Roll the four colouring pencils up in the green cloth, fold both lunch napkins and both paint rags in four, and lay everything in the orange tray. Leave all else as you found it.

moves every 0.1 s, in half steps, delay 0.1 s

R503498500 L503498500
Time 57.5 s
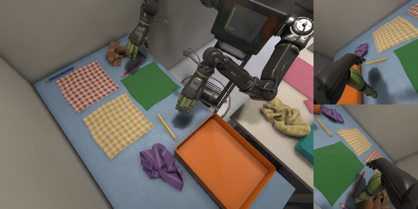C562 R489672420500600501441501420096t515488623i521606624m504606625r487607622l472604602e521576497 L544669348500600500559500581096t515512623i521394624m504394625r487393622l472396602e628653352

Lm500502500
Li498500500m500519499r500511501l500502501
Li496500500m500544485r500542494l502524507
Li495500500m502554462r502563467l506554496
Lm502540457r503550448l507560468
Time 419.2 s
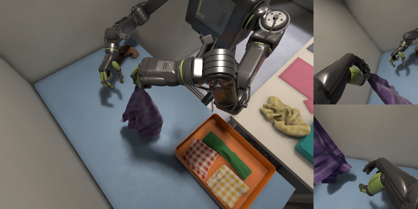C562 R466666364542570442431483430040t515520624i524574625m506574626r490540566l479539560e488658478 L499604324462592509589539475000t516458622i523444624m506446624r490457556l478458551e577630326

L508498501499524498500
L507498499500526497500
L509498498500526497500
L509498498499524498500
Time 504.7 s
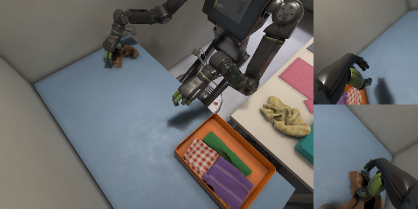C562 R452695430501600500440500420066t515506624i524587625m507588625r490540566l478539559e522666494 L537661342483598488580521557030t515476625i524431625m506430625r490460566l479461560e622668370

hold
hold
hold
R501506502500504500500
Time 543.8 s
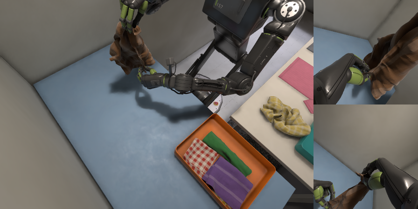C562 R486604381477594474438466430000t516545621i523559625m506559625r490543556l478542551e502625457 L495658380466536587588479544000t515461624i524447625m507447625r490460566l478461560e606656364

Lt500494500i500505500m500506500
Lm500503499
Lt501486495i498506498m499507496r500500499l500500499
Lt502476490i496510496m498512493r500500497l501500497
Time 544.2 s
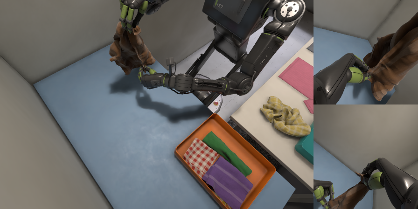C562 R486604381477594474438466430000t516545621i523559625m506559625r490543556l478542551e502625457 L495658380466536587588479544000t516461626i525449626m507449627r490460566l479461560e606656364

Lt502470486i495514494m497516491
Lr500500497l501499497
Lr500500497l501500497
Lm497513492
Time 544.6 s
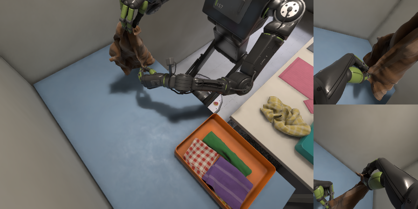C562 R486604381477594474438466430000t516545621i523559625m506559625r490543556l478542551e502625457 L495658380466536587588479544000t516460625i524450626m507451626r491460563l479461557e606656364

Lr500500497l500500498
Lr499500497l500500498
Ll500500498
Lr500499498l500499498
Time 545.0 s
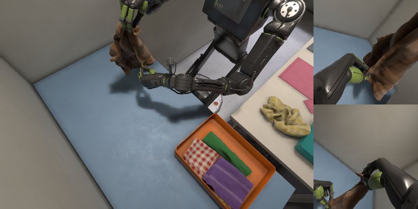C562 R486604381477594474438466430000t516545621i523559625m506559625r490543556l478542551e502625457 L495658380466536587588479544000t516460625i524450626m507451626r491460559l479461554e606656364

Lr500499498
Ll500499499
Lr500499499l500499499
hold
R501498504500500497500 L503496497497500500500r500498499l500499499
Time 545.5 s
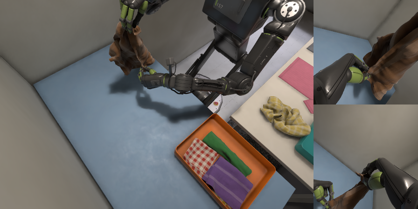C562 R486604381477594474438466430000t516545621i523559625m506559625r490543556l478542551e502625457 L495658380466536587588479544000t516460625i524450626m507451626r490459557l479459552e606656364

R498500510499498496500 L508490488494500499500
R493502516495498491500 L514484479490500500500
R491506523494496487500 L519478469486502501500
R489508527495494484500 L522474461484502503500r499499500
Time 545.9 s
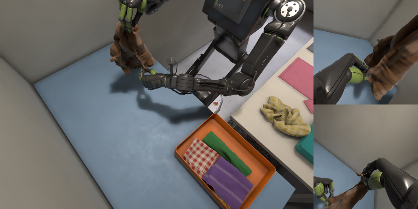C562 R485604383481594473437467430000t516545621i523559625m506559625r490543556l478542551e502626459 L497656377465540585587481545000t516460625i524450626m507451626r490458556l478458551e607655362

R487508526493494482500 L523472458483502501500
R488510523492494484500 L524470460483500501500
R488512520492494484500 L524468463483500501500
R490516519493494482500 L525466464483500501500
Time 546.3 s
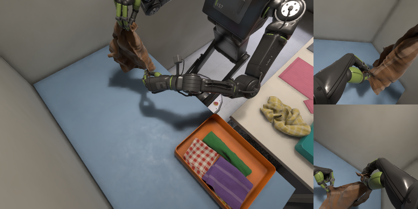C562 R483607388495594467436471428000t516545621i523559625m506559625r490543556l478542551e502631463 L501651368466550579588488546000t516459625i524450626m507451625r490457556l478458551e610651356

R489518514493496482500 L525462467482500500500
R489520512490496482500 L524458470482500500500
R489522509490496482500 L524458473483500501500
R489524506492496481500 L523458474483500501500
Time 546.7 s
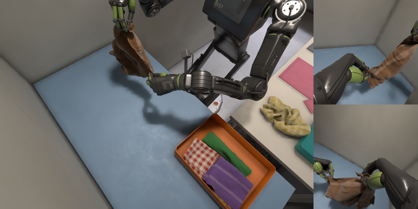C562 R480611390509592461435476428000t516545621i523559625m506558625r490543556l478542551e502636467 L506644360466561572588494547000t516459625i524450626m507452625r490457556l478458551e613646350

R493526504492494481500 L521458475480500501500
R496530501490494482500 L519454476480498501500
R497532500490496482500 L518452480482496500500
R499534498492498481500 L514450483480496498500
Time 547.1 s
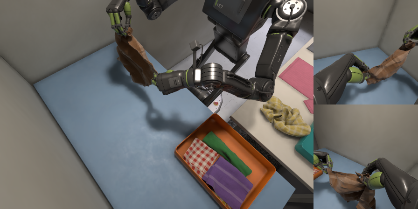C562 R479617391524586456435480427000t516545621i523559625m506558625r490543556l478542551e505642469 L511635354464570562588502548000t516459625i525450626m507452625r490457556l478458551e615640346

R501536494491496479500 L514452486480498498500
R504538492489496480500 L513452487480496501500
R507538489490498482500 L511452491480496501500
R511538486492498481500 L507450496479496499500
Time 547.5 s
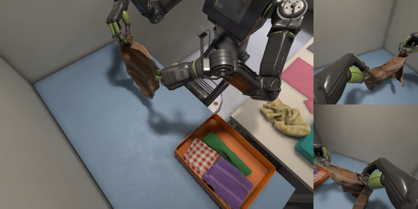C562 R479625389538578451434485426000t516545621i523559625m506558625r490543556l478542551e509648470 L513625350463579549586509550000t516459625i525450626m507452625r490457556l478458551e615634342

R514538483491498479500 L503446500479496499500
R518540480491498479500 L501448504479496499500
R519538479492498481500e517522504 L499452508479496499500
R521536475492498481500e509516514 L498454510479494499500e482460494
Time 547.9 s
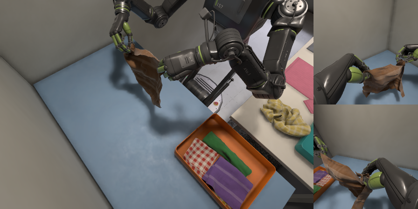C562 R482634385550568446434490426000t516545621i523559625m506558625r490543556l478542551e515654469 L514615348462586535584517551000t516459625i525450626m507452625r490457556l478458551e613626340

R523534474492498481500e509514514 L496458514480494498500
R526530471492498481500e509512508 L491462518479494496500
R529530469492500481500e509512505 L488466520479494496500
R527526470493500482500e508508504 L488470520482494497500
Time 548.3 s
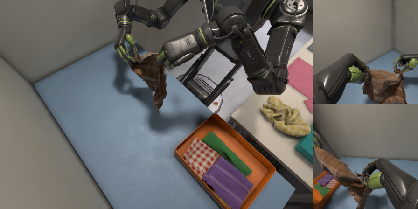C562 R488642379560556443434496425000t516545621i523559625m506558625r490543556l478542551e517658472 L512606350463591519583523551000t516459625i525450626m507452625r490457556l478458551e608617340

R523518478496500485500e504504502 L493478516486496499500
R515510487498500491500e503502500 L496486511492498499500
hold
L501496502
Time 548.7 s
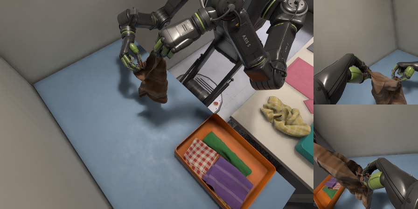C562 R492646373566547442433500425000t516545621i523559625m506558625r490543556l478542551e518659473 L510602353464593508581527551000t516459625i525450626m507452625r490457556l478458551e604612341

R503498500
hold
hold
hold
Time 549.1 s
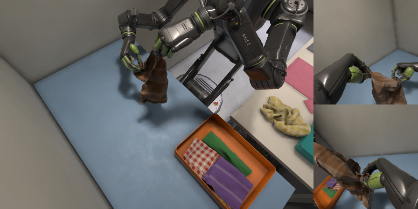C562 R493646373566547442434500425000t516545621i523559625m506558625r490543556l478542551e518660473 L510601353464593508581527551000t516459625i525450626m507452625r490457556l478458551e603612341

hold
hold
hold
R501498502
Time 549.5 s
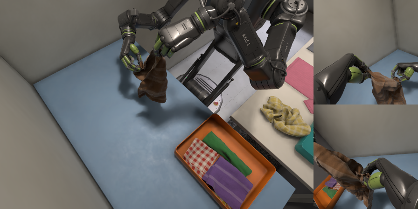C562 R493646373566547442434500425000t516545621i523559625m506558625r490543556l478542551e518660473 L510601353464593508581527551000t516459625i525450626m507452625r490457556l478458551e603612341

hold
hold
hold
hold
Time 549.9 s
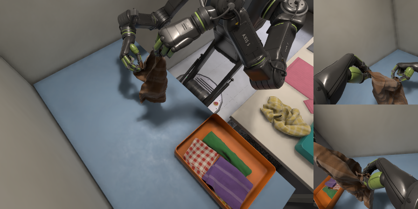C562 R493646373566547442434500425000t516545621i523559625m506558625r490543556l478542551e518660473 L510601353464593508581527551000t516459625i525450626m507452625r490457556l478458551e604612341

hold
hold
Rt501512495i499491497m500492496r500499501l500500501
Rt499500500i500497499m500498499r500500503l501499503
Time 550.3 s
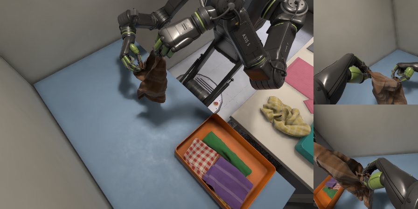C562 R493646373566547442434500425000t516545621i523559625m506558625r490543556l478542551e518659473 L510601353464593508581527551000t516459625i525450626m507452625r490457556l478458551e604612341

Rt499489502i500503500m501504500r500497506l501498507
Rt498486503i500504501m501505501r500498505l500498504
Rt499486503i500505501m501505501r500499503
Rt499493501i500502500m500502500r500500502l500500502
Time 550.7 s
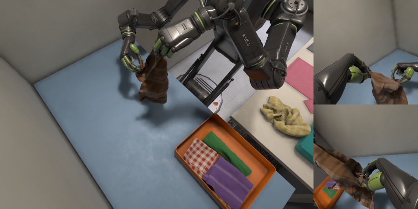C562 R493646373566547442434500425011t516536623i524561625m506561625r490541561l479540556e518659473 L510601353464593508581527551000t516459625i525450626m507452625r490457556l478458551e604612341

Rt500498500r500500502
Ri500501500m500501500r500500502
Rt500496500i500505500m500505500r500500502l500500502
Rr500500502
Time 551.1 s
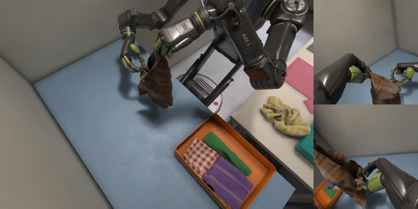C562 R493646373566547442434500425019t515529624i524563625m507564625r490541564l478539558e518660473 L510601353464593508581527551000t516459625i525450626m507452625r490457556l478458551e604612341

Rl501500501
Rt500498500i500502500m500502500
Rt500495500i500505500m500505500
Ri500505500
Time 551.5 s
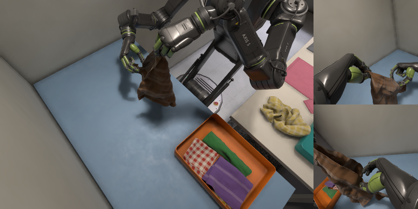C562 R493646373566547442434500425028t515525624i524568625m507568625r490541565l479539559e518659473 L510601353464593508581527551000t516459625i525450626m507452625r490457556l478458551e604612341

hold
hold
hold
hold
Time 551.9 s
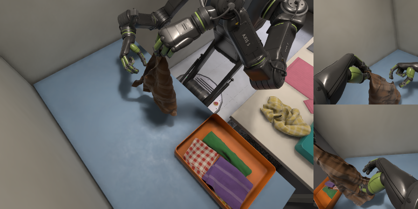C562 R493646373566547442434500425037t515521624i524573625m507573625r490541566l479539559e518659473 L510601353464593508581527551000t516459625i525450626m507452625r490457556l478458551e604612341

R499498506
R493498511
R488500517
R484502521
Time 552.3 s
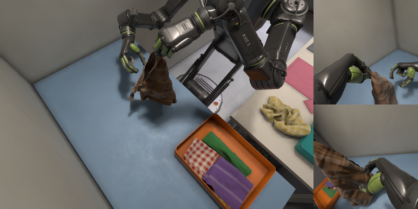C562 R492646374566547442434500425037t515521624i524573625m507573625r490541566l479539559e518659473 L510601353464593508581527551000t516459625i525450626m507452625r490457556l478458551e604612341

R482504525
R482506525
R482510525499500498500
R483514524
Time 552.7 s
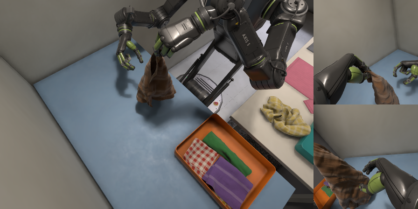C562 R488648379566547442434500425037t515521624i524573625m507573625r490541566l479539559e517659476 L510601353464593508581527551000t516459625i525450626m507452625r490457556l478458551e604612341

R486522521496500498500
R491530520495500497500
R491536520496500495500
R491534518496500495500
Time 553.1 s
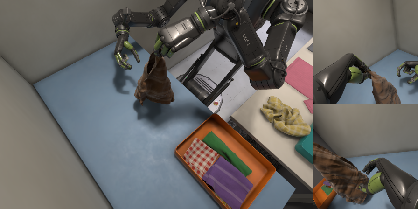C562 R484653383567544440433500425037t515521624i524573625m507573625r490541566l479539559e518661480 L510601353464593508581527551000t516459625i525450626m507452625r490457556l478458551e604612341

R494530515497500497500
R496522511497500497500
R498512507
hold
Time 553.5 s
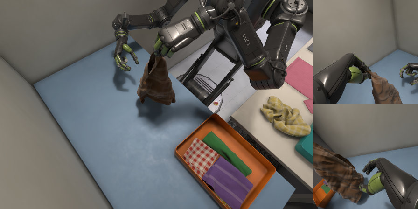C562 R483660387568541439434500425037t515521624i524573625m507573625r490541566l479539559e520663482 L510601353464593508581527551000t516459625i525450626m507452625r490457556l478458551e604612341

hold
hold
hold
hold
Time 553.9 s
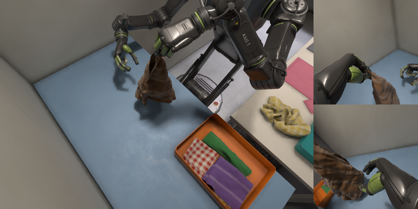C562 R482660387568541439434500425037t515521624i524573625m507573625r490541566l479539559e520664482 L510601353464593508581527551000t516459625i525450626m507452625r490457556l478458551e604612341

R503496500
hold
hold
R503498500
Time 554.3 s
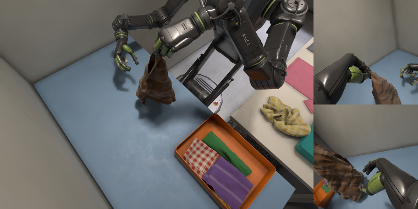C562 R482660387568541439434500425037t515521624i524573625m507573625r490541566l479539559e520664482 L510601353464593508581527551000t516459625i525450626m507452625r490457556l478458551e604612341

hold
hold
hold
hold
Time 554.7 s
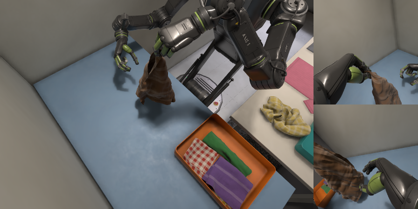C562 R483660387568541439434500425037t515521624i524573625m507573625r490541566l479539559e520664482 L510601353464593508581527551000t516459625i525450626m507452625r490457556l478458551e604612341

hold
hold
hold
hold
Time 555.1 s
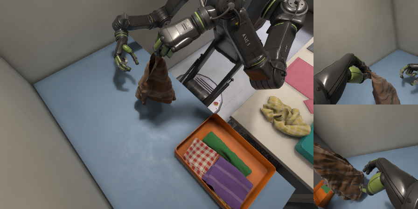C562 R483660387568541439434500425037t515521624i524573625m507573625r490541566l479539559e520664482 L510601353464593508581527551000t516459625i525450626m507452625r490457556l478458551e604612341

hold
hold
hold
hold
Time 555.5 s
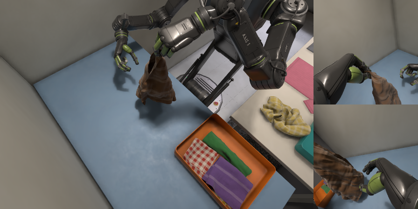C562 R483660387568541439434500425037t515521624i524573625m507573625r490541566l479539559e520664482 L510601353464593508581527551000t516459625i525450626m507452625r490457556l478458551e604612341

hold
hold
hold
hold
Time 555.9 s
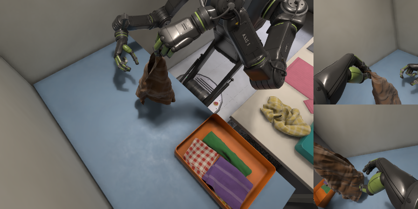C562 R483660387568541439434500425037t515521624i524573625m507573625r490541566l479539559e520664482 L510601353464593508581527551000t516459625i525450626m507452625r490457556l478458551e604612341

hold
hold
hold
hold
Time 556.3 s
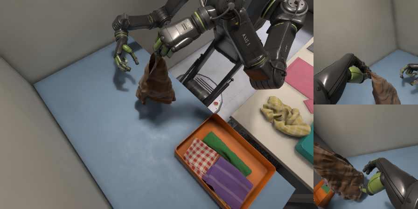C562 R483660387568541439434500425037t515521624i524573625m507573625r490541566l479539559e520664482 L510601353464593508581527551000t516459625i525450626m507452625r490457556l478458551e604612341

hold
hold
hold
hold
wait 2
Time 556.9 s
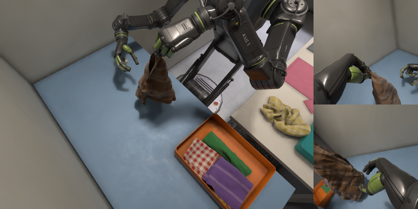C562 R483660387568541439434500425037t515521624i524573625m507573625r490541566l479539559e520664482 L510601353464593508581527551000t516459625i525450626m507452625r490457556l478458551e604612341

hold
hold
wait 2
L503496500498504501500
L503496500498510501500
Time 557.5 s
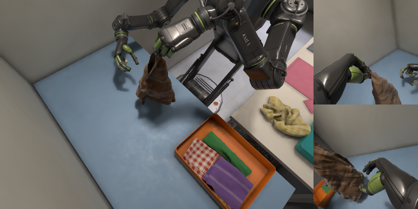C562 R483660387568541439434500425037t515521624i524573625m507573625r490541566l479539559e520664482 L510601353464593508582528551000t516459625i525450626m507452625r490457556l478458551e604612341

L503494500497516500500
L502494499497520500500
L503492497498522501500
L504494499498522501500
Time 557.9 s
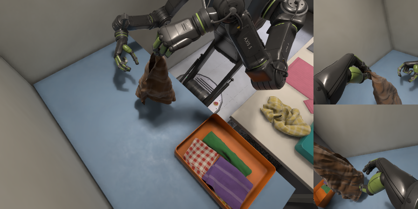C562 R483660387568541439434500425037t515521624i524573625m507573625r490541566l479539559e520664482 L510601353465593511587528540000t516459625i525450626m507452625r490457556l478458551e604612340

L503494500498522501500
L501492502497522500500
L501492502497522500500
L501492502498522501500
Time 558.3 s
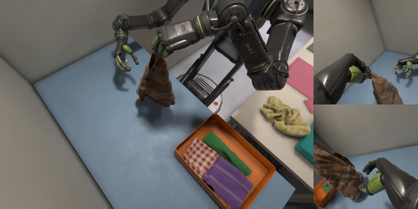C562 R483660387568541439434500425037t515521624i524573625m507573625r490541566l479539559e520664482 L510600353467593515593529524000t516459625i525450626m507452625r490457556l478458551e605612340

L503494500498522501500
L503494500497522500500
L503494500497522500500
L503494500498522501500
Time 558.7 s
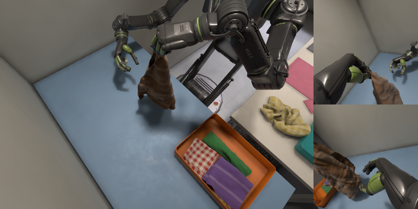C562 R483660387568541439434500425037t515521624i524573625m507573625r490541566l479539559e520664482 L510599353470594519595529507000t516459625i525450626m507452625r490457556l478458551e604612340

L503494500498522501500
L503492500497522500500
L501492502497522500500
L501492502498522501500
